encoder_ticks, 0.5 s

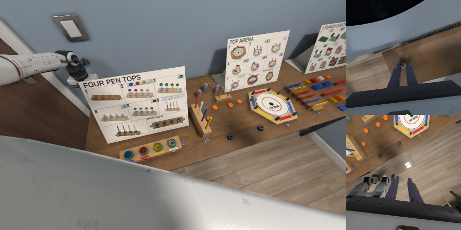R joints 111 84 -85 115 -77 112 -138, 340 -410 308, 0 0 -100, -14 -99 0, 30. L joints 84 57 -113 51 -74 66 -170, 502 552 27, 0 0 -100, 31 -95 0, 16. Torso joints 383. Base. Head 13 56. Camera 140 16 560, 54 12 -83, 22 -98 0
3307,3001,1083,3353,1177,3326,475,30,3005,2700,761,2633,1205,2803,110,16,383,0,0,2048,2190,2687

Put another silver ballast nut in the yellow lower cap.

3298,3000,1095,3352,1177,3328,476,30,3217,2859,731,2914,1106,2934,223,0,383,0,0,2048,2190,2687
